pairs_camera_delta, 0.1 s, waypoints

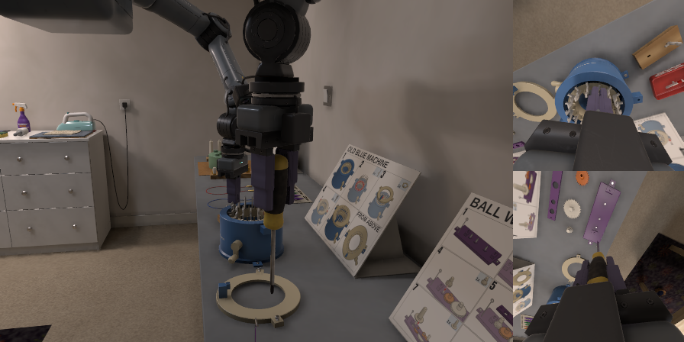R 24 35 513, -1 97 23, -74 15 -65, 30. L -65 79 1090, 0 97 23, 41 -21 89, 3. Base. Camera 473, 1 -97 -23

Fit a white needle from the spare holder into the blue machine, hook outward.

R: position x=+0 y=+0 z=+0 grip=-30 | L: position x=+0 y=+8 z=+1 rotation rx=-0.1 ry=+0.0 rz=+0.0 grip=-3 | base forward=+0 left=+0 turn_left=+0.0
